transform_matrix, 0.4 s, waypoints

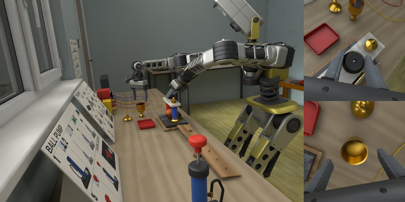R 612 -299 122, 0 0 -100, 66 -75 0, 85. L 459 -114 169, 41 -58 -71, -81 -58 1, 38. Base. Camera 767 1084 463, -16 -95 -25, -98 18 -8
right matrix: 0.753 0.658 0.003 0.612 0.658 -0.753 0.000 -0.299 0.002 0.002 -1.000 0.122; gripper: 0.085
left matrix: 0.419 -0.811 0.408 0.459 -0.570 -0.584 -0.578 -0.114 0.707 0.009 -0.707 0.169; gripper: 0.038
base: 0.000 0.000 0.000

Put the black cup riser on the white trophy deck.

left matrix: 0.418 -0.811 0.408 0.459 -0.570 -0.584 -0.578 -0.114 0.707 0.009 -0.707 0.159; gripper: 0.028
